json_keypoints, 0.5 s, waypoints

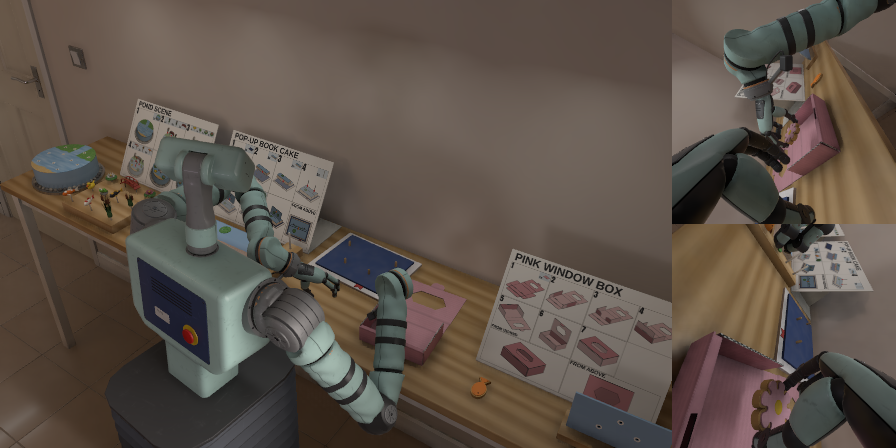R 435 -220 940, 30 -18 -94, 52 86 0, 34, tips 12 8 105, 12 70 106, 5 38 53. L 323 -71 989, 34 -7 -94, -52 82 -24, 49, tips 13 -9 104, 18 -70 105, 4 -70 105. Base. Camera -602 -904 2043, 63 54 -56, 64 -76 -1
{"right": {"points": [399.9, -198.8, 1052.2, 421.4, -243.2, 939.6, 449.1, -197.2, 939.6], "thumb": [12.1, 7.6, 104.9], "index": [12.4, 70.1, 105.8], "middle": [5.4, 37.7, 53.0]}, "left": {"points": [282.9, -63.4, 1101.4, 305.0, -43.1, 980.2, 341.2, -99.4, 997.1], "thumb": [12.6, -8.6, 104.5], "index": [17.6, -70.1, 105.5], "middle": [3.6, -70.4, 105.4]}, "base": [0.0, 0.0, 0.000]}

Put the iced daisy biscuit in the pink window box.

{"right": {"points": [399.8, -198.7, 1015.5, 424.7, -237.1, 902.8, 445.2, -203.7, 902.8], "thumb": [12.9, 20.1, 104.0], "index": [13.5, 56.8, 104.8], "middle": [5.4, 37.3, 53.1]}, "left": {"points": [282.8, -63.5, 1101.5, 304.9, -43.2, 980.3, 341.1, -99.5, 997.1], "thumb": [12.7, -8.7, 104.6], "index": [17.6, -70.5, 105.5], "middle": [3.6, -71.0, 105.4]}, "base": [0.1, -0.1, 0.000]}
